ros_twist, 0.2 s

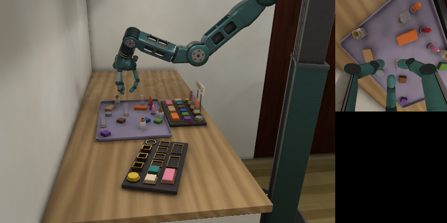R 611 128 108, 1 0 -100, -79 62 0, 31, tips 0 -24 152, 21 12 152, -21 12 152. Base. Camera 90 1280 510, 25 -89 -37, -96 -28 2

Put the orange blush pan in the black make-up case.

twist: {linear: {x: -0.076, y: -0.157, z: -0.021}, angular: {x: 0.00, y: 0.00, z: -0.97}}
gripper: {position: 0.031}
thumb: {thumb_x: 0.000, thumb_y: 0.000, thumb_z: 0.000}
index: {index_x: 0.000, index_y: 0.000, index_z: 0.000}
middle: {middle_x: 0.000, middle_y: 0.000, middle_z: 0.000}
cmd_vel: {linear: {x: 0.000, y: 0.000}, angular: {z: 0.00}}
